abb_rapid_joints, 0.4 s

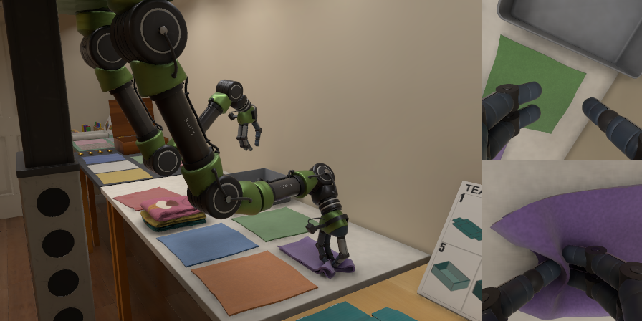R joints -7 16 76 -40 -96 -86, 557 -231 19, -1 0 -100, 0 100 0, 1, tips 0 -9 142, 12 9 144, -12 8 144. L joints 5 18 116 -9 -85 -167, 606 286 276, 17 0 -99, 92 35 16, 36, tips 0 27 146, 12 -26 147, -12 -26 147. Torso joints 678. Base. Camera -153 -1022 538, 47 86 -21, 88 -48 -3
T_ROB_R: MoveAbsJ [-7.3,15.6,76.4,-40.0,-96.3,-85.9], vmax, fine, tool0;
T_ROB_R: g_MoveTo 0.7;
T_ROB_R: Set_thumb [0.0,-9.3,142.1];
T_ROB_R: Set_index [11.5,8.9,144.1];
T_ROB_R: Set_middle [-11.5,8.2,143.9];
T_ROB_L: MoveAbsJ [5.4,17.8,116.3,-9.1,-85.4,-166.8], vmax, fine, tool0;
T_ROB_L: g_MoveTo 36.2;
T_ROB_L: Set_thumb [0.0,27.2,145.6];
T_ROB_L: Set_index [11.5,-26.1,146.5];
T_ROB_L: Set_middle [-11.5,-26.2,146.7];
Set_torso [678.1];
Set_base [0.0,0.0,0.0];

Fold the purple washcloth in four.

T_ROB_R: MoveAbsJ [-7.4,15.4,77.4,-40.0,-97.1,-86.5], vmax, fine, tool0;
T_ROB_R: g_MoveTo 0.0;
T_ROB_R: Set_thumb [0.0,14.3,128.4];
T_ROB_R: Set_index [11.5,-9.0,135.3];
T_ROB_R: Set_middle [-11.5,-9.0,135.2];
T_ROB_L: MoveAbsJ [5.4,17.9,116.4,-9.1,-85.6,-166.8], vmax, fine, tool0;
T_ROB_L: g_MoveTo 36.3;
T_ROB_L: Set_thumb [0.0,27.3,145.6];
T_ROB_L: Set_index [11.5,-26.2,146.5];
T_ROB_L: Set_middle [-11.5,-26.3,146.7];
Set_base [0.1,0.1,0.0];
